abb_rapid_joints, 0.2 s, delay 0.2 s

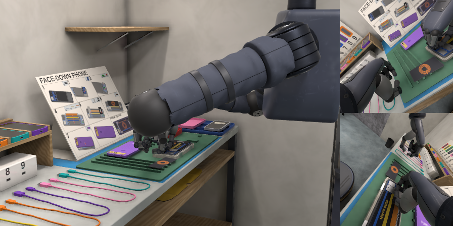R joints 23 39 -31 107 75 -74 -45, 447 -139 873, 1 7 -100, 17 98 8, 0, tips 17 40 106, 19 52 108, 6 43 74, -10 40 66, -22 39 60. L joints 65 35 -90 125 26 -82 81, 446 47 913, 4 -1 -100, -98 22 -4, 4, tips 17 -33 106, 18 -61 108, 7 -43 74, -10 -40 66, -22 -39 59. Torso joints 731. Base. Camera 54 1215 1291, 27 -94 -20, -96 -27 0
T_ROB_R: MoveAbsJ [22.8,38.9,-30.7,107.4,74.6,-74.5,-44.8], vmax, fine, tool0;
T_ROB_R: g_MoveTo 0.0;
T_ROB_R: Set_thumb [17.1,39.8,106.3];
T_ROB_R: Set_index [19.5,51.8,107.7];
T_ROB_R: Set_middle [6.4,43.4,74.1];
T_ROB_R: Set_ring [-9.7,40.2,65.8];
T_ROB_R: Set_little [-21.7,39.0,59.6];
T_ROB_L: MoveAbsJ [65.2,34.8,-90.3,125.3,26.5,-82.2,80.8], vmax, fine, tool0;
T_ROB_L: g_MoveTo 3.8;
T_ROB_L: Set_thumb [17.2,-33.0,106.1];
T_ROB_L: Set_index [18.0,-60.5,107.9];
T_ROB_L: Set_middle [6.6,-43.1,74.2];
T_ROB_L: Set_ring [-9.9,-39.9,66.0];
T_ROB_L: Set_little [-21.6,-39.0,59.3];
Set_torso [730.6];
Set_base [0.0,0.0,0.0];

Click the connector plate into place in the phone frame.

T_ROB_R: MoveAbsJ [22.3,38.6,-31.1,106.4,74.2,-73.8,-45.8], vmax, fine, tool0;
T_ROB_R: Set_thumb [18.3,47.9,100.4];
T_ROB_R: Set_index [20.7,42.4,102.0];
T_ROB_R: Set_middle [6.4,43.5,69.3];
T_ROB_R: Set_ring [-9.7,40.2,61.7];
T_ROB_R: Set_little [-20.1,39.1,55.4];
T_ROB_L: MoveAbsJ [65.2,34.8,-90.2,125.1,26.7,-82.1,80.7], vmax, fine, tool0;
T_ROB_L: g_MoveTo 4.1;
T_ROB_L: Set_thumb [17.2,-32.7,106.2];
T_ROB_L: Set_index [17.8,-60.2,107.9];
T_ROB_L: Set_middle [6.6,-43.2,74.4];
T_ROB_L: Set_ring [-9.9,-40.0,65.6];
T_ROB_L: Set_little [-21.3,-39.1,58.7];
